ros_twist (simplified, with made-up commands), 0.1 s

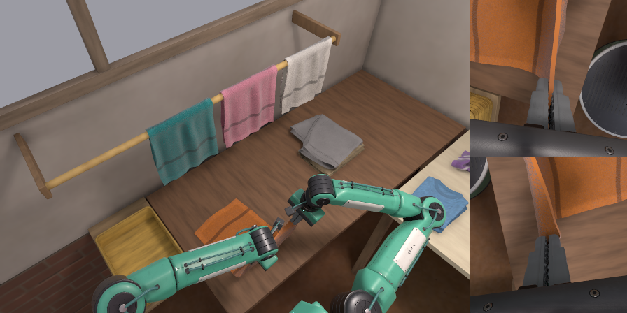R 392 -345 233, 22 17 -96, 97 4 23, 2. L 378 -164 229, 23 -14 -96, -97 -5 -22, 3. Base. Camera 34 140 1258, 53 -37 -76, -61 -79 -4

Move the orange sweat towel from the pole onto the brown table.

right_twist: {linear: {x: -0.008, y: -0.003, z: -0.105}, angular: {x: 0.01, y: 0.35, z: 0.07}}
right_gripper: {position: 0.000}
left_twist: {linear: {x: -0.021, y: -0.007, z: -0.104}, angular: {x: -0.03, y: 0.29, z: 0.07}}
left_gripper: {position: 0.000}
cmd_vel: {linear: {x: 0.000, y: 0.000}, angular: {z: 0.00}}
